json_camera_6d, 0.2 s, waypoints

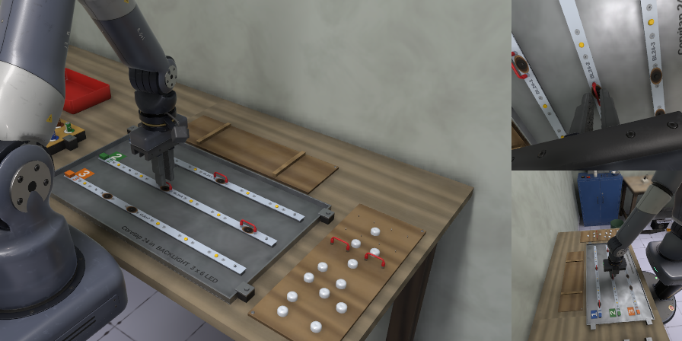R -184 12 1088, 0 83 55, -61 44 -66, 13. Base. Camera 640, 1 -84 -55
{"arm": {"position": [-0.184, 0.012, 1.088], "rotation": [0.794, 0.338, -0.506, -0.609, 0.438, -0.662], "gripper": 0.013}, "base": [0.000, 0.000, 0.000]}

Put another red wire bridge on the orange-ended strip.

{"arm": {"position": [-0.124, 0.020, 1.056], "rotation": [0.793, 0.341, -0.506, -0.610, 0.438, -0.661], "gripper": 0.012}, "base": [0.000, 0.000, 0.000]}
